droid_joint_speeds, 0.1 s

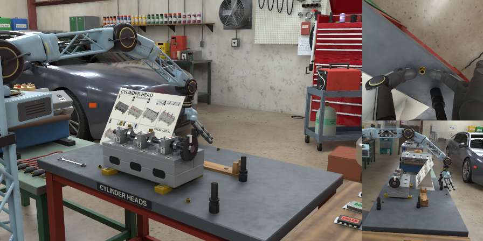R joints 17 77 -3 48 3 55 51, 914 -279 11, 0 0 -100, 34 -94 0, 24, tips 0 -25 158, 30 125 157, 0 22 160, -30 123 159. Torso joints 609. Camera -809 -1011 524, 89 39 -21, 40 -92 0

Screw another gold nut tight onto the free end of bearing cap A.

[0.01, 0.00, 0.00, 0.03, 0.00, -0.04, -0.01, 0.85, 0.000, 0.000, 0.000, 0.000, 0.000, 0.000, 0.000, 0.000, 0.000, 0.000, 0.000, 0.000, 0.000]
